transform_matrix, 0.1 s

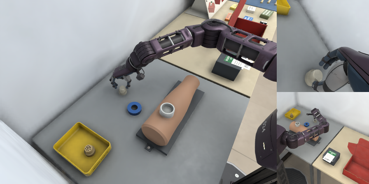R 620 -88 822, 0 0 -100, 95 30 0, 37, tips 13 16 104, 20 65 105, 5 65 105, -8 34 55, -18 33 50. Camera 338 332 1368, 28 -59 -76, -90 -43 0
matrix: -0.298 0.955 -0.002 0.620 0.955 0.298 0.004 -0.088 0.004 -0.001 -1.000 0.822; gripper: 0.037; thumb: 0.013 0.016 0.104; index: 0.020 0.065 0.105; middle: 0.005 0.065 0.105; ring: -0.008 0.034 0.055; little: -0.018 0.033 0.050

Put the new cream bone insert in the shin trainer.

matrix: -0.298 0.954 -0.001 0.619 0.954 0.298 0.004 -0.088 0.004 0.000 -1.000 0.811; gripper: 0.029; thumb: 0.013 0.019 0.104; index: 0.020 0.060 0.105; middle: 0.005 0.061 0.105; ring: -0.008 0.034 0.056; little: -0.017 0.032 0.049
